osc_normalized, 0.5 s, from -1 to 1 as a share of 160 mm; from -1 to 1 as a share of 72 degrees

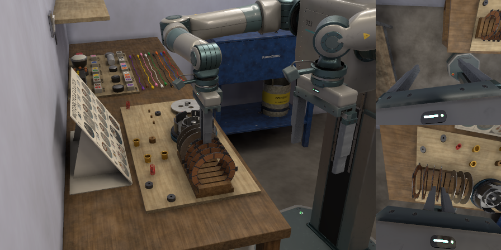R 547 28 949, 0 0 -100, -18 -98 0, 16. L 455 392 1080, 0 0 -100, 0 -100 0, 128. Base. Camera 1021 976 1552, -36 -81 -46, -91 41 -2

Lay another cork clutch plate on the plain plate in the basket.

[0.003, -0.002, 0.001, 0.002, -0.005, 0.000, 1.00, 0.000, 0.000, 0.000, 0.000, 0.000, 0.000, -1.00, 0.000, 0.000, 0.000]
